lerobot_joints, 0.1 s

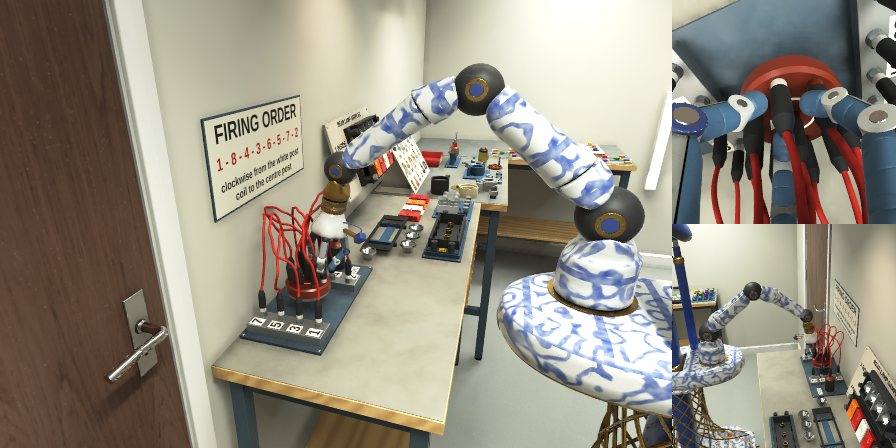R joints 6 43 7 85 -4 41 -38, 640 -1 127, 19 4 -98, 75 64 17, 28, tips 0 -22 147, 19 11 146, -19 11 146. Torso joints 579. Base. Camera 271 894 623, 32 -87 -37, -94 -34 -3
{"j1.pos": 6.1, "j2.pos": 42.7, "j3.pos": 7.5, "j4.pos": 85.3, "j5.pos": -4.1, "j6.pos": 41.4, "j7.pos": -38.0, "grip.pos": 20, "thumb_x.pos": 0.0, "thumb_y.pos": -22.3, "thumb_z.pos": 146.7, "index_x.pos": 19.2, "index_y.pos": 10.6, "index_z.pos": 146.0, "middle_x.pos": -18.6, "middle_y.pos": 10.7, "middle_z.pos": 146.4, "t1.pos": 578.7, "forward.pos": 0.0, "left.pos": 0.0, "turn_left.pos": 0.0}

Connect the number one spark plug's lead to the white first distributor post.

{"j1.pos": 6.2, "j2.pos": 42.5, "j3.pos": 7.5, "j4.pos": 85.4, "j5.pos": -4.1, "j6.pos": 41.5, "j7.pos": -38.0, "grip.pos": 20, "thumb_x.pos": 0.0, "thumb_y.pos": -21.6, "thumb_z.pos": 146.2, "index_x.pos": 19.5, "index_y.pos": 10.9, "index_z.pos": 146.1, "middle_x.pos": -18.7, "middle_y.pos": 11.1, "middle_z.pos": 146.1, "t1.pos": 578.7, "forward.pos": 0.0, "left.pos": 0.0, "turn_left.pos": 0.0}
